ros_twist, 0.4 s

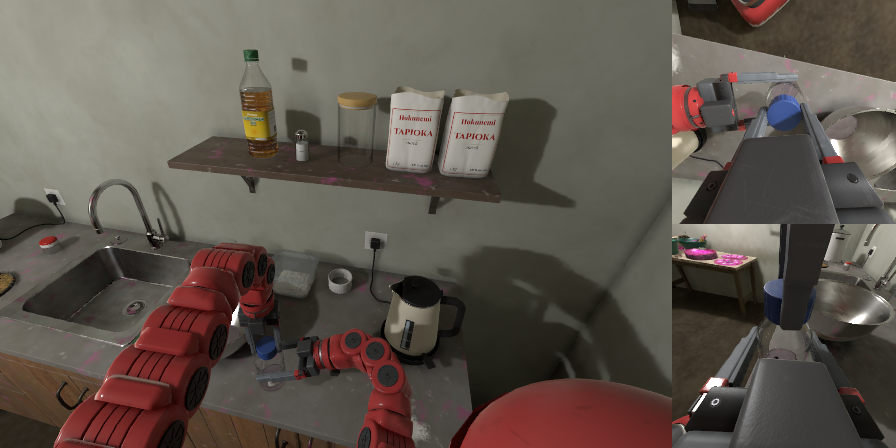R 631 -138 138, 54 78 -31, 82 -57 0, 68. L 625 -145 203, -1 0 -100, 48 88 0, 46. Camera 161 -49 841, 71 -44 -55, -52 -85 0

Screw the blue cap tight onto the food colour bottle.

right_twist: {linear: {x: -0.001, y: 0.003, z: 0.001}, angular: {x: 0.00, y: 0.00, z: 0.14}}
right_gripper: {position: 0.059}
left_twist: {linear: {x: 0.000, y: 0.000, z: 0.000}, angular: {x: 0.00, y: 0.00, z: 0.00}}
left_gripper: {position: 0.024}
